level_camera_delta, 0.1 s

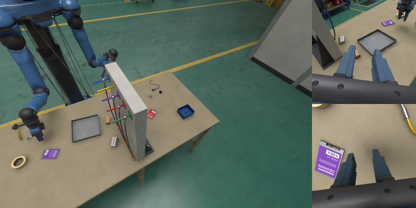R -716 954 429, -10 98 -19, -55 11 83, 34. L -344 751 875, -16 30 -94, -91 32 26, 34. Base. Camera 1022, 6 78 63, 100 -8 0

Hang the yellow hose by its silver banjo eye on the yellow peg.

R455504522497481511500 L500500500 B500500500
